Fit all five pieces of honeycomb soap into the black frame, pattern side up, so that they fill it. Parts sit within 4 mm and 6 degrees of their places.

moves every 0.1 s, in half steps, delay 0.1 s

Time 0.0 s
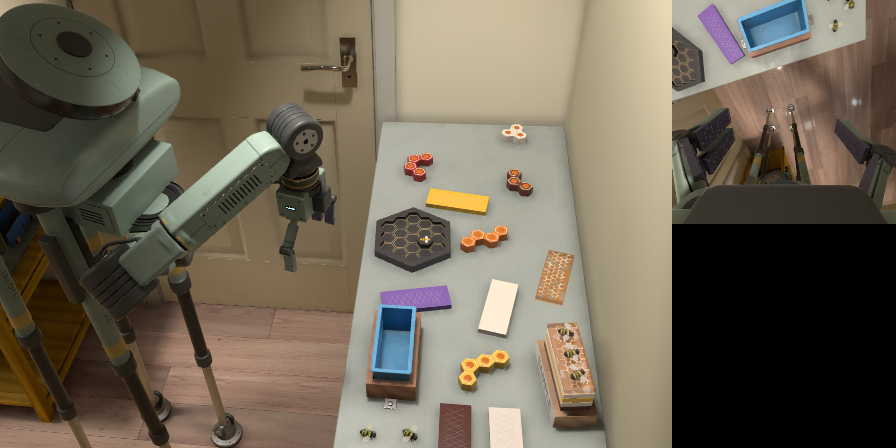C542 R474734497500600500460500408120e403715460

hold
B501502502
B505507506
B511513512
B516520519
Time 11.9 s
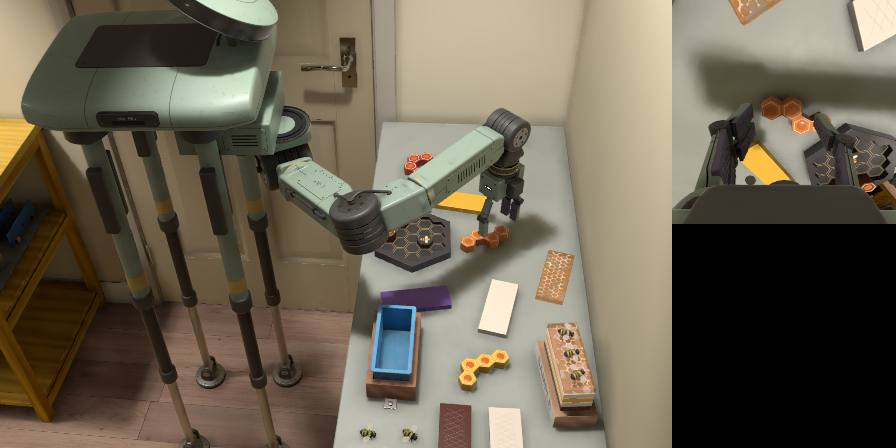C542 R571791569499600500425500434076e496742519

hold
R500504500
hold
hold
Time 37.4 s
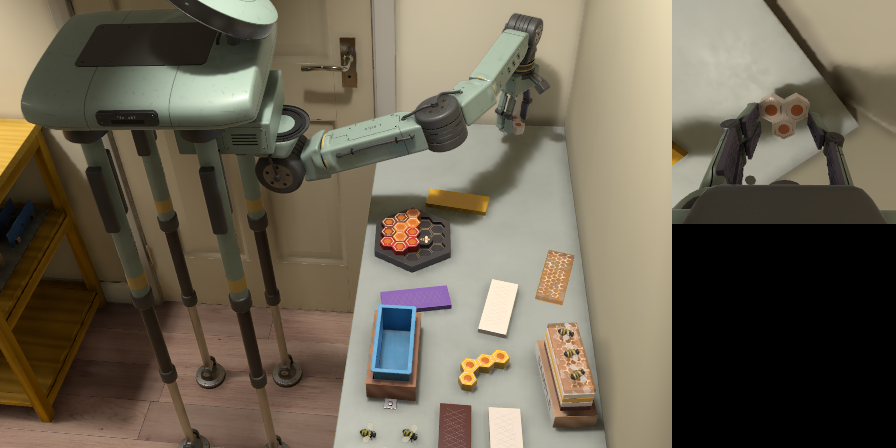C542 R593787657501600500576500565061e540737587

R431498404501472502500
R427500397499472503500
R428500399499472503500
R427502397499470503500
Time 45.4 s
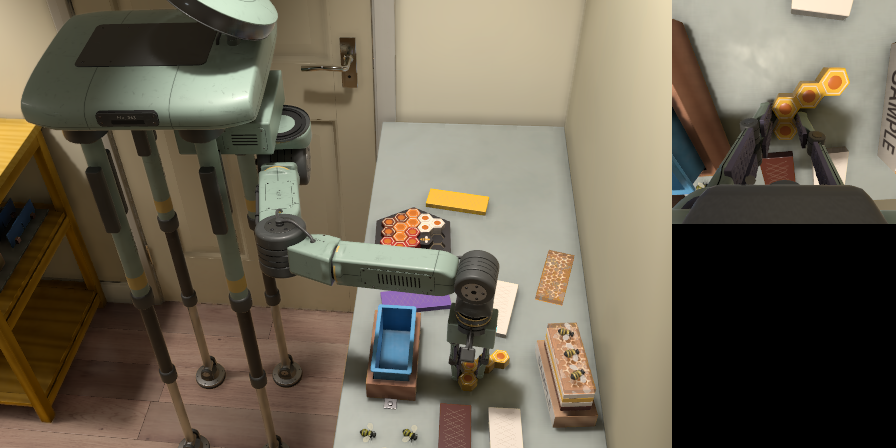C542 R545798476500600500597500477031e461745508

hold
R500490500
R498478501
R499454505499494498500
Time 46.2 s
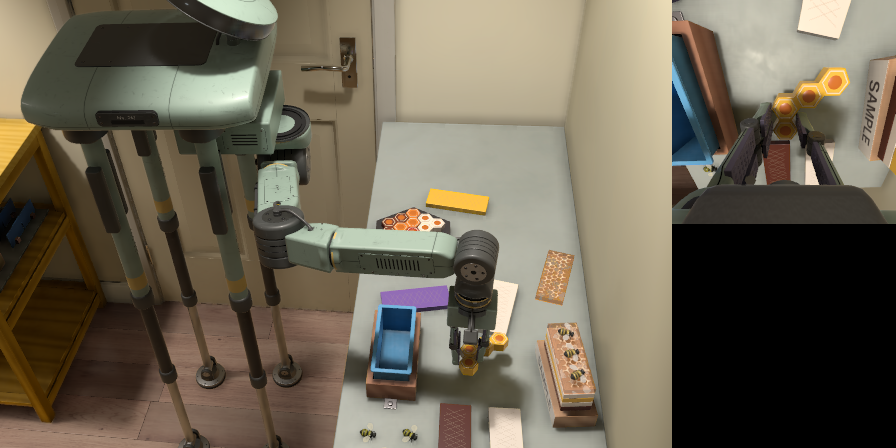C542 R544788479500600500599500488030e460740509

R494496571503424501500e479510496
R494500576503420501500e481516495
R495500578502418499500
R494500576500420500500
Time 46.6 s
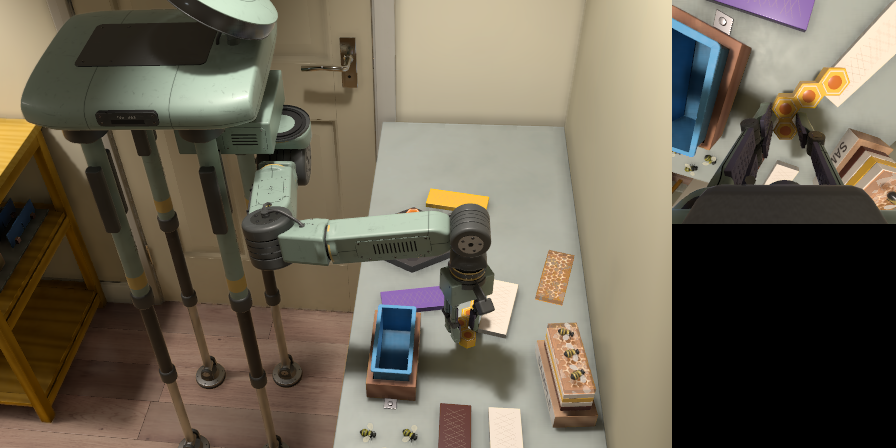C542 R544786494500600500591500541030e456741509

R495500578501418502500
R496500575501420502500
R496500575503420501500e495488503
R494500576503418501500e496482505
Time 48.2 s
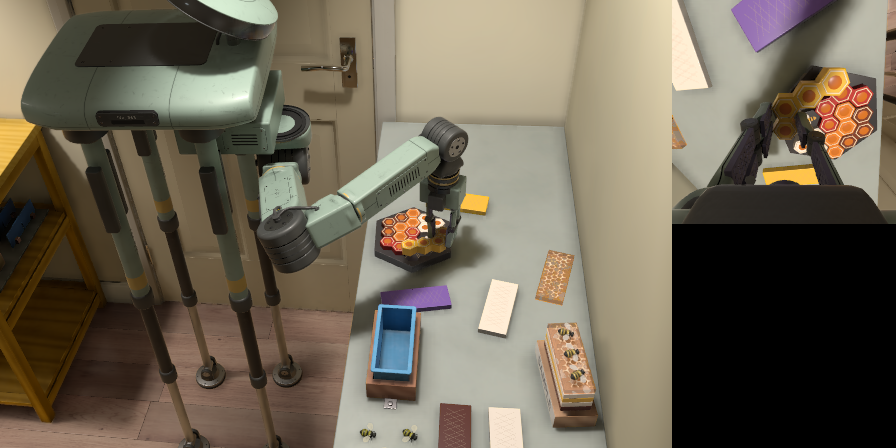C542 R539786558501600500406501535030e464741509

R499510529500470500500
R500512512500486500500
R499510503
R500508500
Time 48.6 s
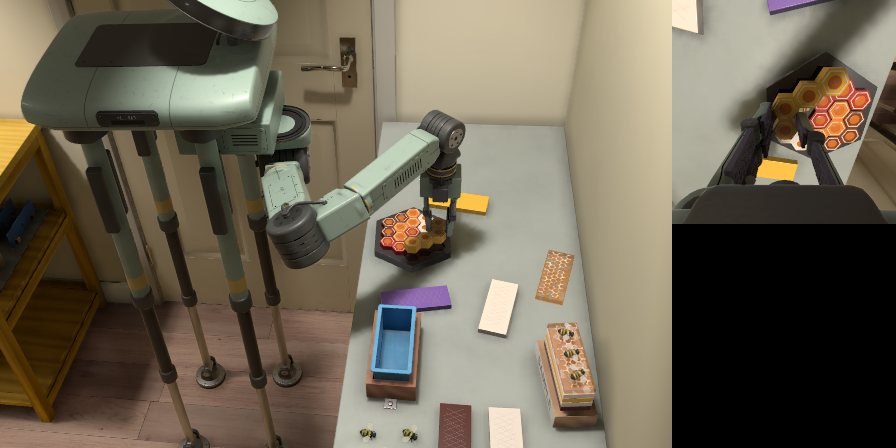C542 R539788565500600500400500509030e468741510

R500504500
hold
hold
hold
R500502500
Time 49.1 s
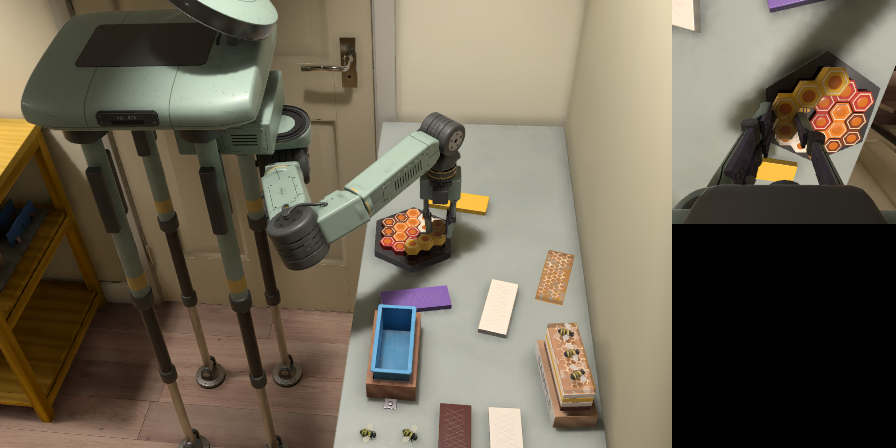C542 R539789565500600500400500509030e468742510

R499504498
R499508498
R500510500
R500510500
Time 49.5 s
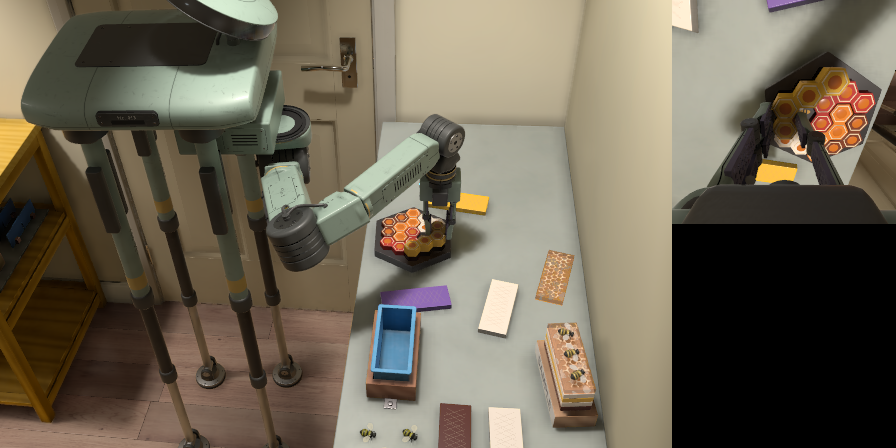C542 R538790565500600500400500509030e468742510

R500510500
R500510500
R500510500
R500512500
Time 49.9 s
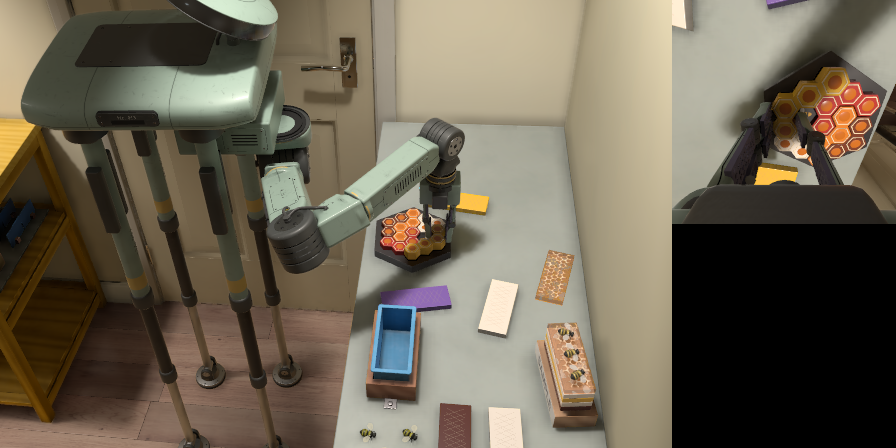C542 R538792565500600500400500509030e468743509

R500510500
R500510500
R500510500
R500508500
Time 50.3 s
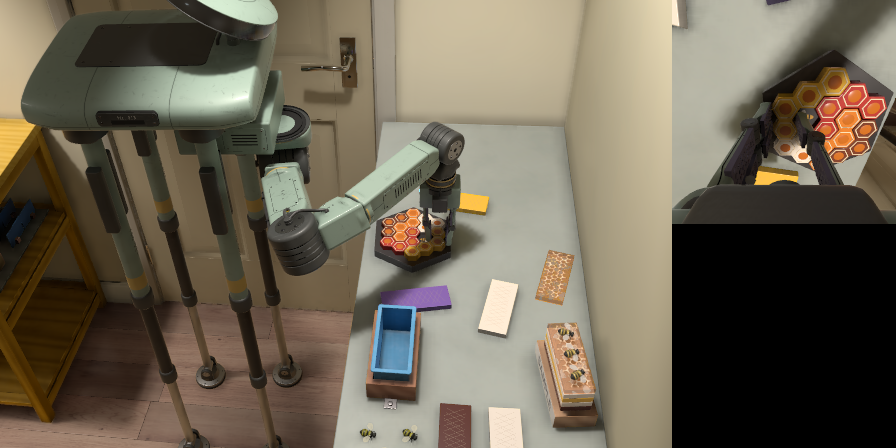C542 R538795565500600500400500509030e468744509

R500504500
hold
R500500500
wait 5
R500500500501500502510
R500498500501500502505
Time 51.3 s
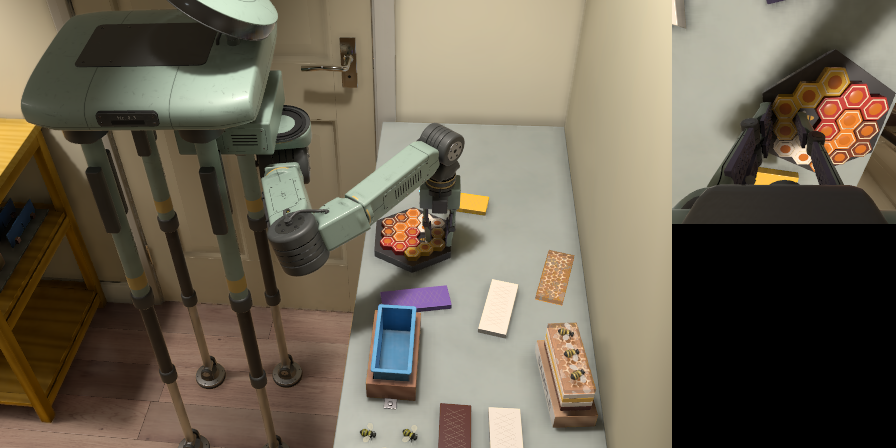C542 R538795565500600500400500509030e468745509

R500492500
R500478500
R500448500
R499422503
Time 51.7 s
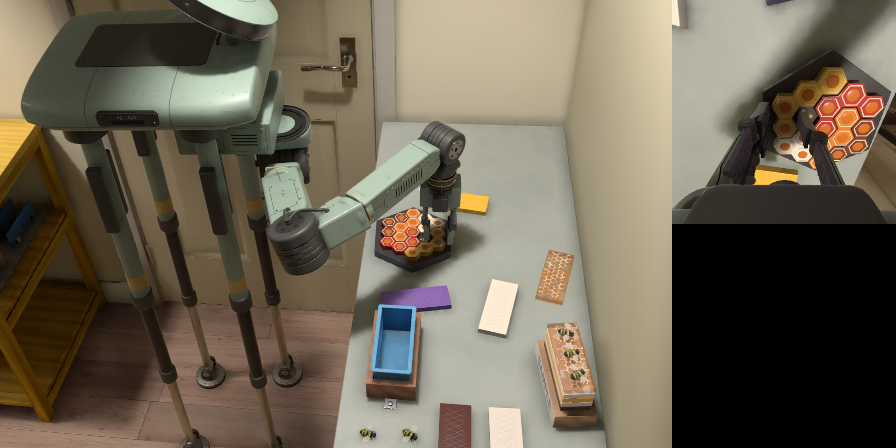C542 R538793565500600500400500509036e468744509

R492416507
R485430514500500500512
R478458518
R476482522500500500525
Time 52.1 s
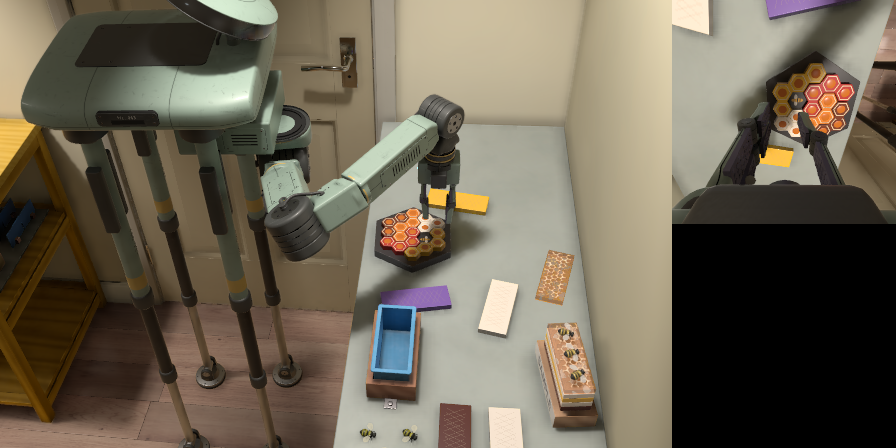C542 R537777566500600500400500509036e468736511

R472496524
R472500524500500500526
R472500524
R474500523501500502521
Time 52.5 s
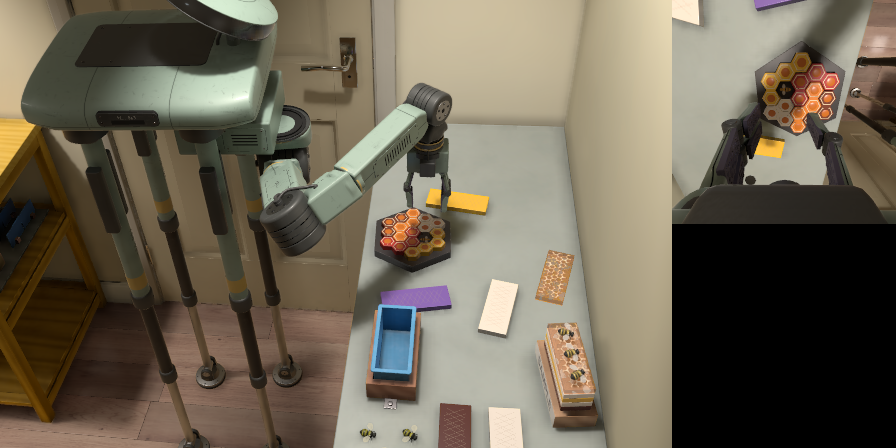C542 R531775571500600500400500509064e466734512

R476500522
R478500518500500500512
R487500510
R494500506
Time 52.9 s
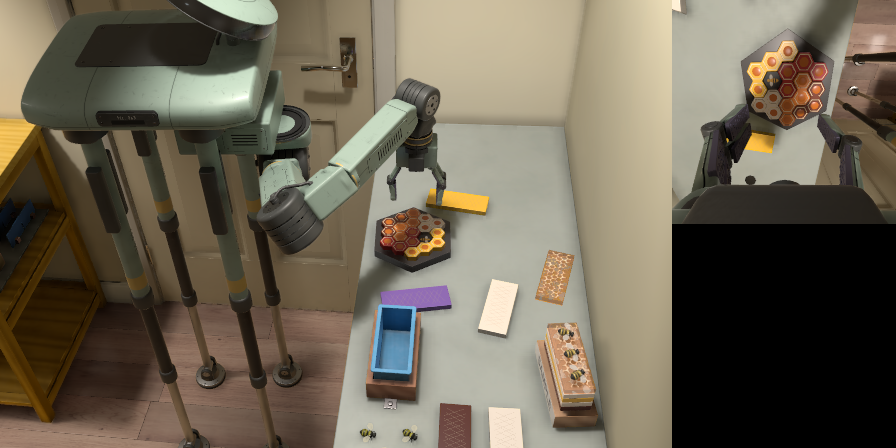C542 R526775576500600500400500509088e465733512

R498500504501500502500
hold
hold
hold
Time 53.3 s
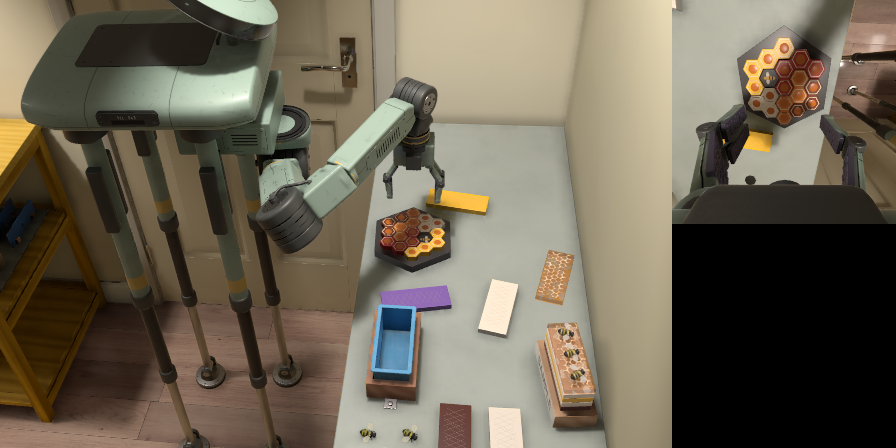C542 R525775576500600500400500509091e465733512

hold
hold
hold
hold
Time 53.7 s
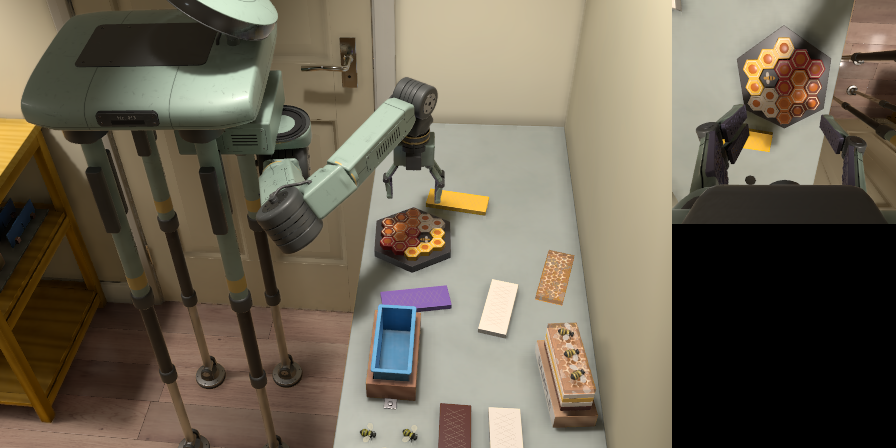C542 R525775576500600500400500509091e465733512

hold
hold
hold
hold
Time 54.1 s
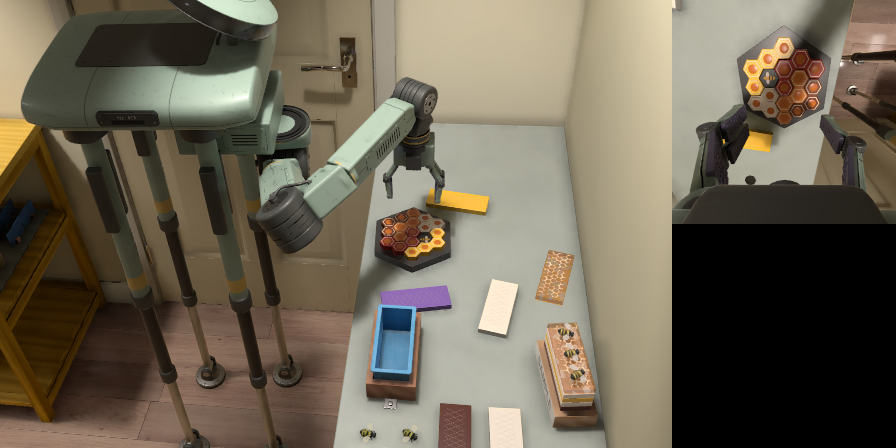C542 R525775576500600500400500509091e465733512

done
